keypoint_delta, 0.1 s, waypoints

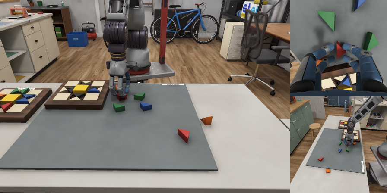R -105 399 725, 0 100 0, -29 0 -96, 20, tips 19 -18 147, 18 18 146, -18 18 147, -18 -18 146. Camera 443, 0 50 86, 100 0 0

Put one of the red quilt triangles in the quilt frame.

R500505500501501503499501494t500500500i500500500m500500500r500500500
